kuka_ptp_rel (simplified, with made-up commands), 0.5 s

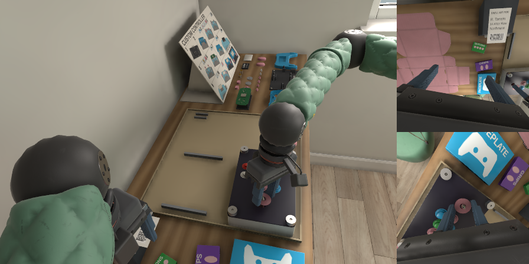R joints 84 27 -83 116 -97 87 -68, 641 74 888, 7 16 -99, 40 90 17, 37. L joints 107 62 -93 104 100 -99 43, 742 394 1043, 0 0 -100, 0 -100 0, 110. Torso joints 542. Base. Camera 514 460 1447, 46 -61 -65, -84 -52 -11

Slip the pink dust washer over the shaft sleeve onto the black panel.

R: PTP_REL {A1 0.66, A2 -1.49, A3 -0.81, A4 -1.61, A5 1.23, A6 2.06, A7 -0.01}
R: GRIP(0.0)
